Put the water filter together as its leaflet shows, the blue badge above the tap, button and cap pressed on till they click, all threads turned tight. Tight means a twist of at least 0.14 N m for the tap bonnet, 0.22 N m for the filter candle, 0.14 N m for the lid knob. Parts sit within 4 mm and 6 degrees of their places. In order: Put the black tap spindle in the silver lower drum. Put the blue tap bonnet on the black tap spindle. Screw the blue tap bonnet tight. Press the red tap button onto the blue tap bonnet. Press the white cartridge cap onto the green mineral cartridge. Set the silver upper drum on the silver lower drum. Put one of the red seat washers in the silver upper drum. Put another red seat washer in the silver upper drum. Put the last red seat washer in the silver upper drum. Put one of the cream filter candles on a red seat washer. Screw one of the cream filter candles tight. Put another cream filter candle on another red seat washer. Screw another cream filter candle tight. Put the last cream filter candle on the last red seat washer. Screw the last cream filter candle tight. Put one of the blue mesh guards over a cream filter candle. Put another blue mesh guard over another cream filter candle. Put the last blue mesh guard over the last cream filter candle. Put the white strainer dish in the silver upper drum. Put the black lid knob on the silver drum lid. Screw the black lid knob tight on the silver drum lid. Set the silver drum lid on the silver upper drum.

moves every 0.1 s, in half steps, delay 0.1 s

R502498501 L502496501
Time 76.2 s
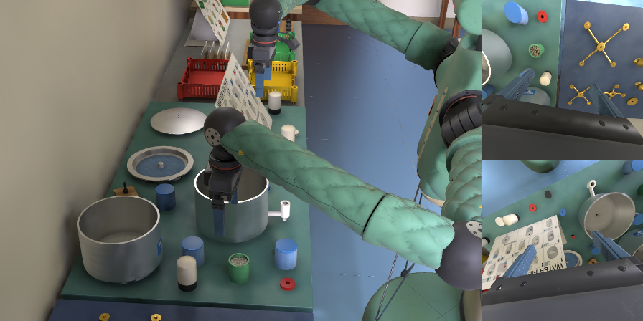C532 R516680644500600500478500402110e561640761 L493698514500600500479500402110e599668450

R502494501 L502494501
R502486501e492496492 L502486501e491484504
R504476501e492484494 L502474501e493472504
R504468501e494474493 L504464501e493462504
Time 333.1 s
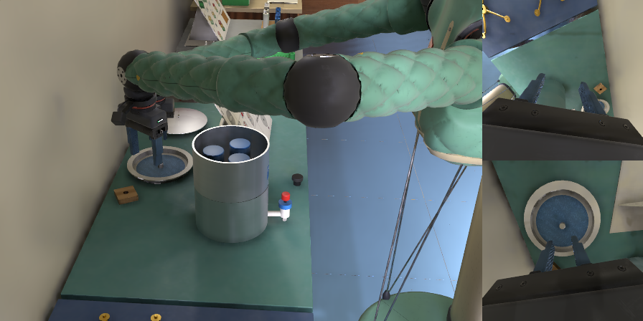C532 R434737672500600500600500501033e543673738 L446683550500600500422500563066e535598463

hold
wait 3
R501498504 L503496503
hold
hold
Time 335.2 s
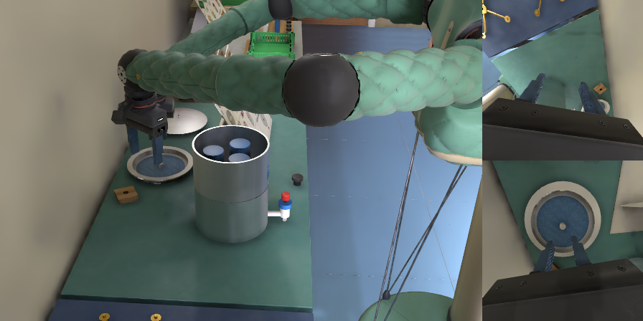C532 R434737672500600500600500502033e535644741 L446683551500600500422500563066e535598464

Re476454468
Re471452461
Re473452458
Re475462459
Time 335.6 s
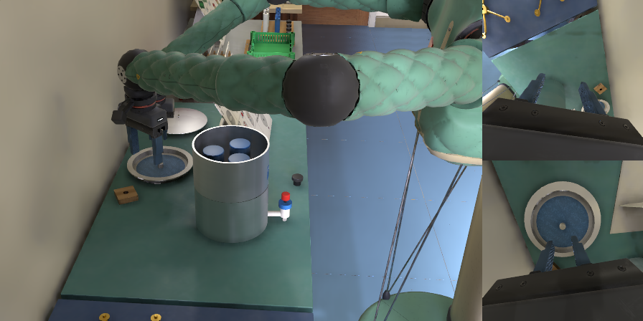C532 R434737672500600500600500502033e532630738 L446683551500600500422500563066e535598464

hold
hold
L503496503
R503498503
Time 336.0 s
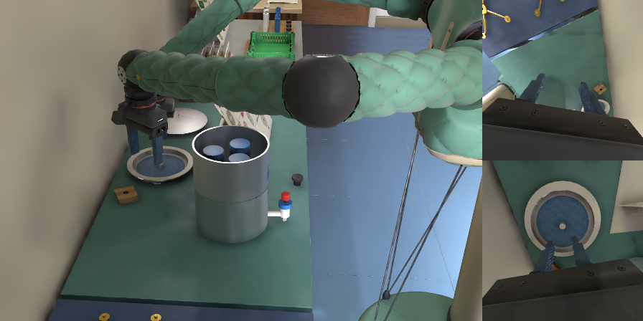C532 R434737672500600500600500501033e530623735 L446683551500600500422500563066e535598464

hold
R502500501
R502520501
R502546501
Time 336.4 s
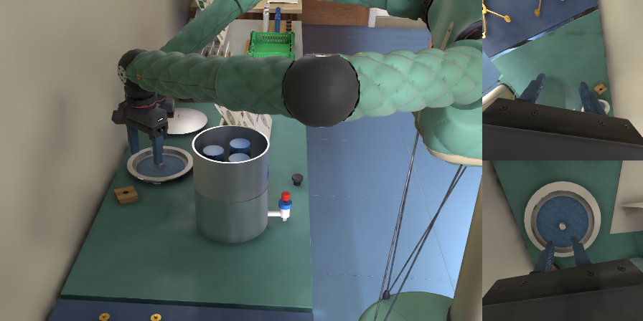C532 R434737672500600500600500502033e530623735 L446683551500600500422500563066e535598464

R502566501e480552462
R502574501e482560462
R502562501
R505546503
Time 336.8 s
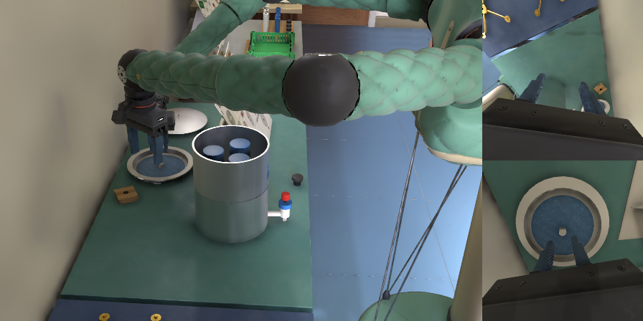C532 R434748672500600500600500502033e528630731 L446683551500600500422500563066e535598464

R502522501
hold
hold
R502496501
